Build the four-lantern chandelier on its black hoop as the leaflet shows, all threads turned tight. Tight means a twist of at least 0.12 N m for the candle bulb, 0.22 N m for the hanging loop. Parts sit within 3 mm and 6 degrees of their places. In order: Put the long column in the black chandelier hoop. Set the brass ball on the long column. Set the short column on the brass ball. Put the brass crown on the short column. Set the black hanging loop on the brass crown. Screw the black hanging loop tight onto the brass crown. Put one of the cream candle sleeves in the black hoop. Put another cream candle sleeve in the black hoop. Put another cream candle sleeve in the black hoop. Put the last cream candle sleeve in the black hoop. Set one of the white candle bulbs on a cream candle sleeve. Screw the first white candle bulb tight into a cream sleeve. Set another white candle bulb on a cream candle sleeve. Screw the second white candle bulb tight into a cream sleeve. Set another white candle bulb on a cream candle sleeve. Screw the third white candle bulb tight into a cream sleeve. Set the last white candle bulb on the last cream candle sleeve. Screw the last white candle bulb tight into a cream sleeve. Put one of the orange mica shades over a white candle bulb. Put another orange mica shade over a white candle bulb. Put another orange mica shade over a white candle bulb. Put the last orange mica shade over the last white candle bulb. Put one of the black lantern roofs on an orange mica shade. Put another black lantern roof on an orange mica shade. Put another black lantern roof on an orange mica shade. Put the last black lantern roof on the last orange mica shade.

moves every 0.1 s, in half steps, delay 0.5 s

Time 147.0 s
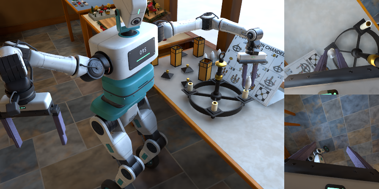C536 R418645386500600500400500496128e386600450 L632700531499598479400500504033e587637606

hold
hold
hold
L500498500502498499500
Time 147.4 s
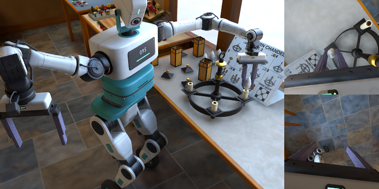C536 R418645386500600500400500496128e386600450 L632701532499598479400500504033e587637606

L500498500509480500500
L501500502518460501500
L502500504527440505500
L499500503528426509500
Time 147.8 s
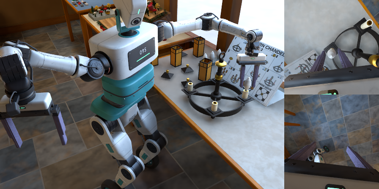C536 R418645386500600500400500496128e386600450 L632701532499598479400500504051e587638606

L498500501519414507500
L501500502507406501500
L501498502500404500500e498490501
L500498500499404498500
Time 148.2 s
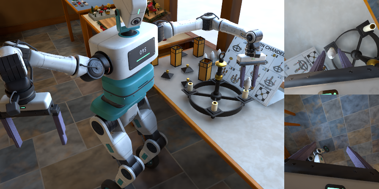C536 R418645386500600500400500496128e386600450 L632701532502599489401500483051e589636600

L500500500500404500500
L500500500500404500500
L500502500500404500500
L500500500500406500500
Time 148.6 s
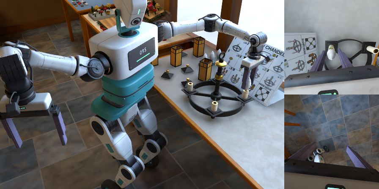C536 R418645386500600500400500496128e386600450 L632701532500600500433500426051e590634594

L500500500500406500500
L500500500500408500460
L500500500500420500460
L500500500500438500460
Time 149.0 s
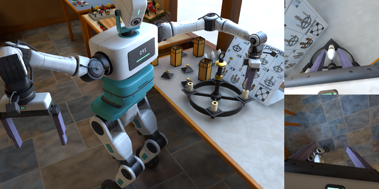C536 R418645386500600500400500496128e386600450 L632701532500600500499500400051e589634594

L500500500500466500460
hold
L500500500500496500500
hold
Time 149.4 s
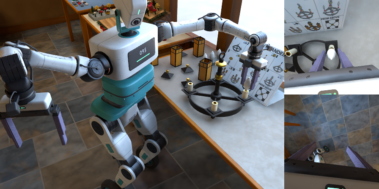C536 R418645386500600500400500496128e386600450 L632701532500600500564500423050e589634594

hold
hold
L500500500500546500500
L500500500500596500500e500496500
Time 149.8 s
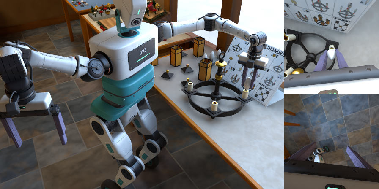C536 R418645386500600500400500496128e386600450 L631701532500600500578500437033e589634595

L500500500500614500500
L500500500500616500500
L500500500500616500500
L502500499500616500500
L502500499500618500500
L502500499500618500500
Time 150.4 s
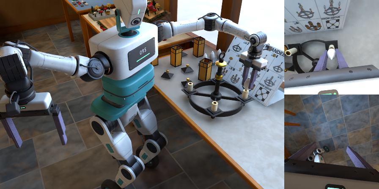C536 R418645386500600500400500496128e386600450 L631701532500600500532500405033e589633595

L500500500500616500500
L500500500500616500500e501496497
L502500499500616500500
L502500499500616500500
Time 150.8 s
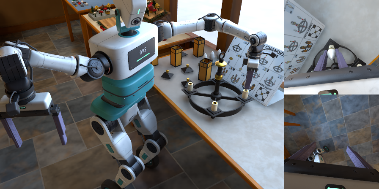C536 R418645386500600500400500496128e386600450 L631701532500600500447500415033e590635595

L500500500500618500500
L500500500500618500500
L499500498500616500500
L499500498500616500500
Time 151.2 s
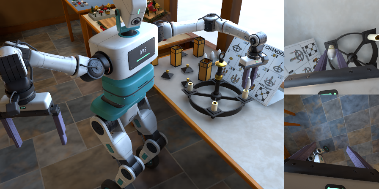C536 R418645386500600500400500496128e386600450 L632701532500600500401500486033e590635595

L500500500500618500500e500498500
L500500500500618500500
L500500500500616500500
L500500500500616500500
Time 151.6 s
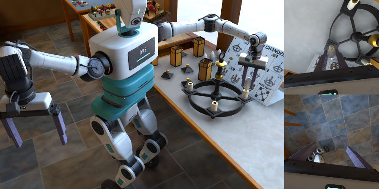C536 R418645386500600500400500496128e386600450 L632701532500600500427500568033e590636595

L500500500500616500500
L500500500500608500513
L500500500500568500500
L500500500500524500500
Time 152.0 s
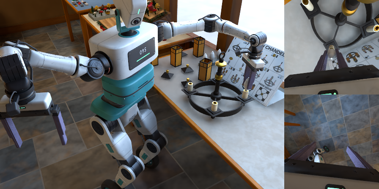C536 R418645386500600500400500496128e386600450 L632701532500600500506500600033e590636595

hold
L500500500500492500500
L500500500500452500500e501492497
L500500500500410500500
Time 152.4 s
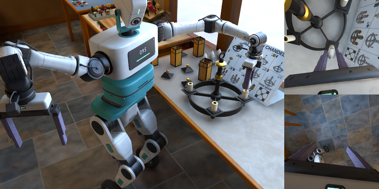C536 R418645386500600500400500496128e386600450 L632701532500600500571500571043e590637595

L500500500500392500500
L500502500500390500500
L500500500500388500500
L500500500500388500500
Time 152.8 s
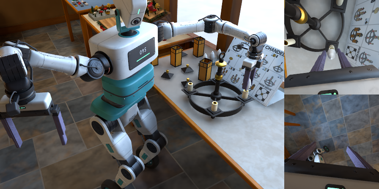C536 R418645386500600500400500496128e386600450 L632701532500600500561500579046e590636595

L500500500500388500500e498490501
L500500500500388500500
L499498498500388500500
L500500500500388500500
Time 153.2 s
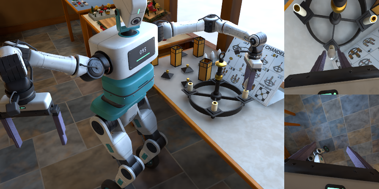C536 R418645386500600500400500496128e386600450 L632701532500600500482500598046e590636595

L500500500499388498500
L500500500499388498500
L500500500500388500500
L500500500498388501500
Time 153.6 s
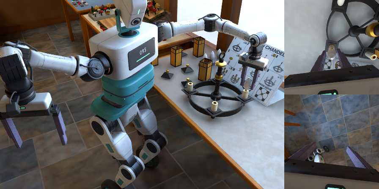C536 R418645386500600500400500496128e386600450 L632701532500600500415500552046e590635594

L500500500500388500500
L500500500500388500500e498490501
L500500500499388498500
L500500500500388500500
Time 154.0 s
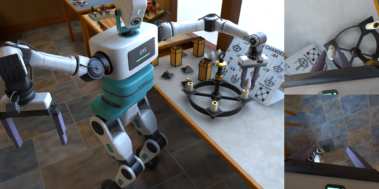C536 R418645386500600500400500496128e386600450 L632701532500600501405500470046e590635594

L500500500500388500500
L500500500500388500500
L500500500500388500500
L500500500500388500460
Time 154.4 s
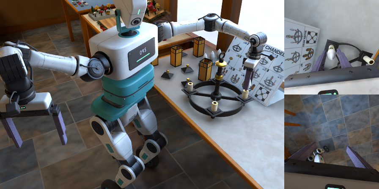C536 R418646386500600500400500496128e386600450 L632701532500600500459500409046e589634595

L500500500500388500460
L500500500500396500460
L500500500500436500500
L500500500500478500466
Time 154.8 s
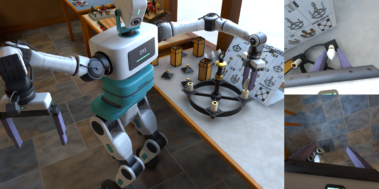C536 R418645386500600500400500496128e386600450 L632701532500600500542500409046e590634595

hold
hold
hold
hold
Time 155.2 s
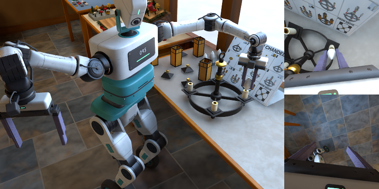C536 R418645386500600500400500496128e386600450 L631701532500600500590500457033e589634595

L500500500500548500500e501494497
L500500500500594500500
L500500500500610500500
L500500500500612500500
L500500500500612500500
L500500500500612500500
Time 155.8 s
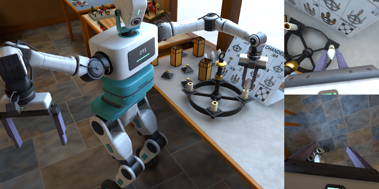C536 R418645386500600500400500496128e386600450 L632701532500600500584500446033e589633595

L502500499500612500500
L502500499500612500500
L502500499500612500500e498494501
L502500499500612500500
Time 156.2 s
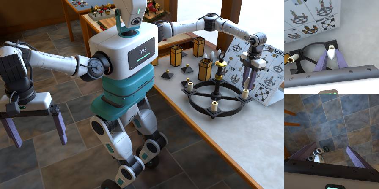C536 R418645386500600500400500496128e386600450 L631702532500600500516500401033e590634595

L502500499500612500500
L502500499500612500500
L500500500500612500500
L500500500500612500500
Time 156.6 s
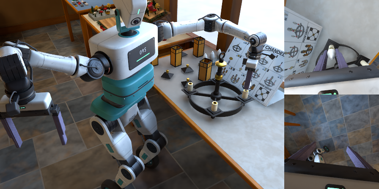C536 R418645386500600500400500496128e386600450 L631702532500600500436500423033e590634595

L500500500500614500500
L499500498500614500500
L499500498500612500500
L499500498500612500500e501496497
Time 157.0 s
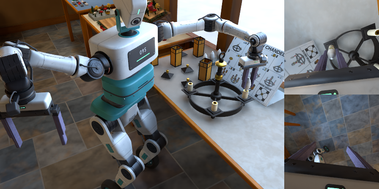C536 R418645386500600500400500496128e386600450 L632702532500600500400500496033e590635595

L500500500500612500500
L500500500500612500500
L500500500500612500500
L500500500500612500500
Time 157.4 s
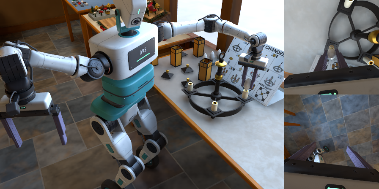C536 R418645386500600500400500496128e386600450 L632702532500600500432500573033e590636595

L500500500500612500500
L500500500500604500513
L500500500500566500500
hold
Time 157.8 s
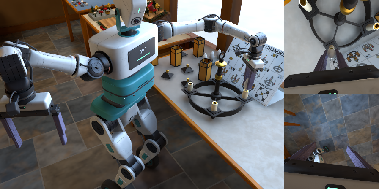C536 R418645386500600500400500496128e386600450 L632702532500600500509500600033e590636595

hold
L500500500500500500500
hold
L500500500500492500500
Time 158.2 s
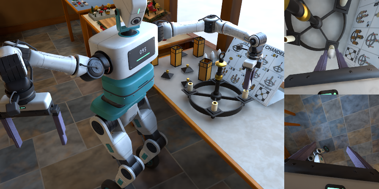C536 R418645386500600500400500496128e386600450 L632702532500600500572500570033e590637595

L500500500500452500500
L500500500500410500500e498490501
L500500500500392500500
L500498500500390500500
L500500500500388500500
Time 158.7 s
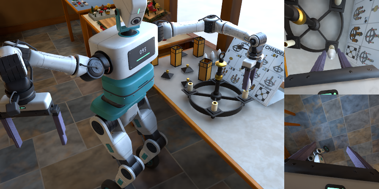C536 R418645386500600500400500496128e386600450 L632702532500600500572500569046e590637595

L500502500500388500500
L500500500500388500500
L500500500500388500500
L500500500499388498500
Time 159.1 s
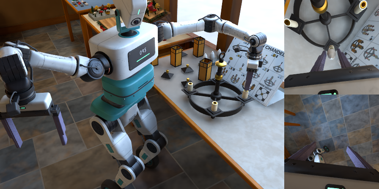C536 R418646386500600500400500496128e386600450 L632702532500600500515500599046e590636595

L500500500499388498500
L500500500498388501500e499492503
L500500500498388501500
L500500500500388500500
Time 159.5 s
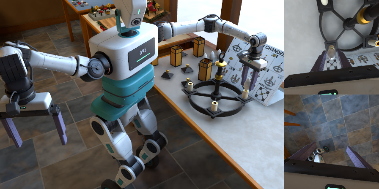C536 R418645386500600500400500496128e386600450 L632702532500600500436499577046e590636594

L500500500500388500500
L500500500500388500500
L500500500500388500500
L500500500500388500500
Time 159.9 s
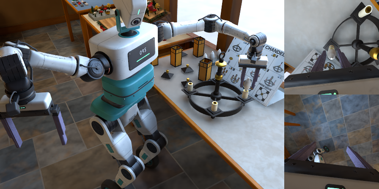C536 R418645386500600500400500496128e386600450 L632702532500600500400500502046e590635595

L500500500500390500500e501492497
L500500500500390500500
L500500500500388500500
L500500500500388500500
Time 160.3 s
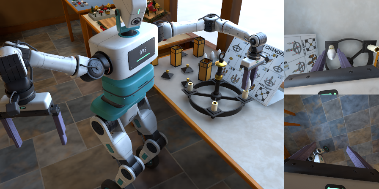C536 R418645386500600500400500496128e386600450 L632702532500600500432500427046e590635595

L500500500500388500460
L500500500500388500460
L500500500500396500460
L500500500500436500500
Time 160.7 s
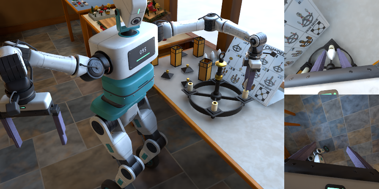C536 R418645386500600500400500496128e386600450 L632702532500600500509500400046e590634595

L499500498500476500466
hold
hold
hold
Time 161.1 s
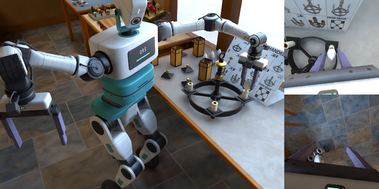C536 R418645386500600500400500496128e386600450 L632702532500600500581500441042e590634595

hold
hold
L500500500500548500500e501496497
L499500498500596500500
